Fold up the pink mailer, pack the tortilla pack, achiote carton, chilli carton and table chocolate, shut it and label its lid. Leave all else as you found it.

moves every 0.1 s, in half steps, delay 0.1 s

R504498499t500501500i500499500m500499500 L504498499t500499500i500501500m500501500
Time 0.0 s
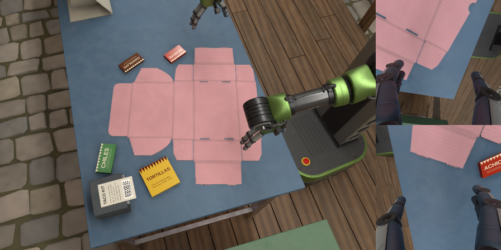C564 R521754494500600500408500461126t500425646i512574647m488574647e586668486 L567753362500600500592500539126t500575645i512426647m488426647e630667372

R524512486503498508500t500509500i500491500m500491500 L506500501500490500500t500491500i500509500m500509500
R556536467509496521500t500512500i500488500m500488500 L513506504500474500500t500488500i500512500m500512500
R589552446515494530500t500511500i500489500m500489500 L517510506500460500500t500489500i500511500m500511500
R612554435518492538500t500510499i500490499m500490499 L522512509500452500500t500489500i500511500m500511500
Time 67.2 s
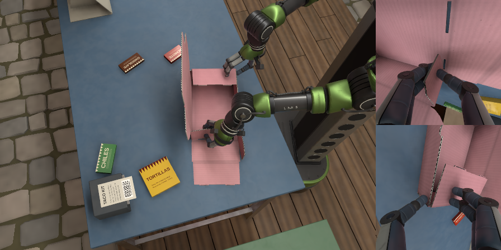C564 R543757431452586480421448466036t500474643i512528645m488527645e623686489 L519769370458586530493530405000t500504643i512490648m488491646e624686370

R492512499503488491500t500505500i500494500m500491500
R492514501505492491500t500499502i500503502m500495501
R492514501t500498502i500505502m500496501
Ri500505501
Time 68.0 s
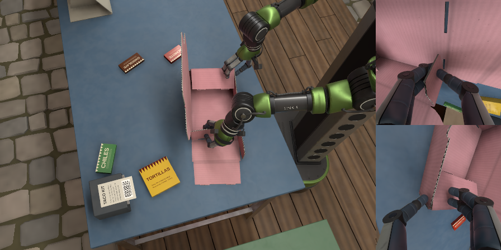C564 R543759431457588479421452460039t500470645i512528647m488526646e620686487 L519769370458586530493530405000t500504643i512490648m488491646e624686370

R498506500500502498500t500498500i500502500
hold
Rm500499500 Lt500489496i500529481m500517491
hold
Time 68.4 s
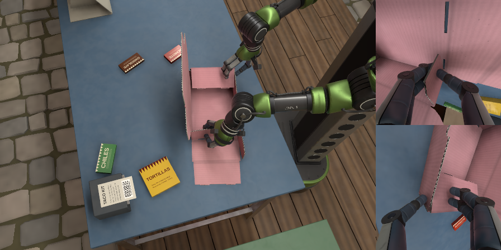C564 R542759431457588479421453461042t500469645i512530647m488526646e620686486 L519769370458586530493530405000t500504643i512490648m488491646e624686370

R500504502
hold
hold
R499510508501496496500t500499500i500501500m500500501
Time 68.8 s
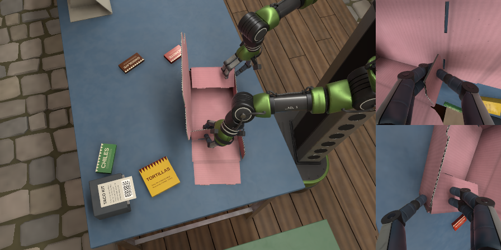C564 R542759431457588479421453461043t500469645i512530647m488527646e620686486 L519769370458586530493530405000t500504643i512490648m488491646e624686370

R500516512505492491500t500496500i500505500m500505501
R496514517508480487500t500492500i500508500m500510500
R495510519511468482500t500492500i500508500m500510500
R491506518511458482500t500494500m500508500
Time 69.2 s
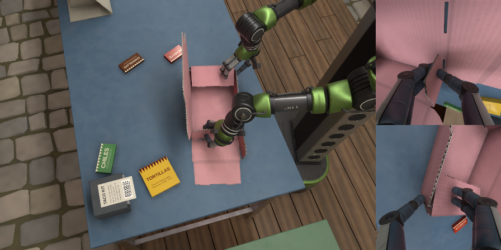C564 R542761433464591479423458452058t500462645i512537647m488537646e618687485 L519769370458586530493530405000t500504643i512490648m488491646e624686370

R488502516512454484500m500505500
R488500516510452486500t500499500
R488500514510452488500
R492500511507464493500
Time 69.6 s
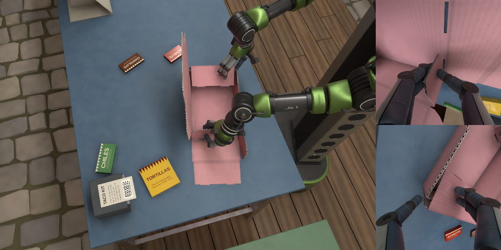C564 R540761435477594476435466432064t500459645i512539647m488542646e614687482 L519769370458586530493530405000t500504643i512490648m488491646e624686370

Rm500498500
hold
Rm500496501
hold
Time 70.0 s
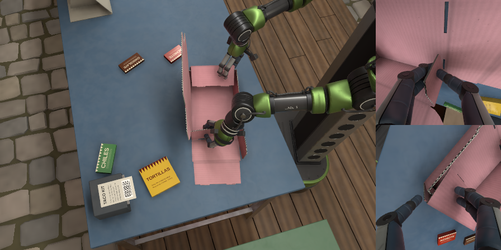C564 R540761436480595475441468426064t500459645i512539647m488543646e613687481 L519769370458586530493530405000t500504643i512490648m488491646e624686370

Rm500495501
R500502500502498500500t500504500i500496500m500499500
R494502503504486497500t500505500i500495500m500500499
R489502506506470497500t500505500i500495500m500500499
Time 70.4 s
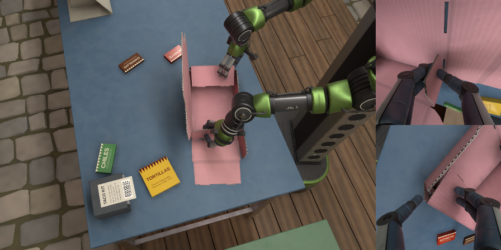C564 R540761436481595475443469424060t500462645i512536647m488543646e612687481 L519769370458586530493530405000t500504643i512490648m488491646e624686370

R484502504507460495500t500505500i500495500m500500501
R482504503509456495500t500505500i500499500m500500501
R482506499513454494500t500505500i500499500
R483510496515454494500t500505500i500501500
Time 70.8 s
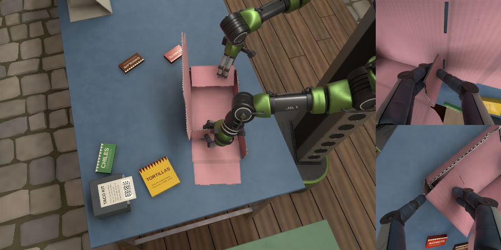C564 R537761436489596476461474412054t500468645i512535646m488543647e608687478 L519769370458586530493530405000t500504643i512490648m488491646e624686370

R485514494517456493500t500505500i500500501
R487518492519456495500t500505500i500500501
R488524490522458497500t500505500
R490526487524458498500t500505500
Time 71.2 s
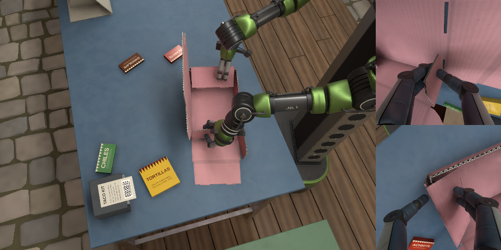C564 R535763435497599484483483403049t500474645i512537647m488543647e603686474 L519769370458586530493530405000t500504643i512490648m488491646e624686370

R490526487524460498500t500505500
R492526489520464499500t500505500
R495524495510476500500t500505500
R498520500498486500500t500505500
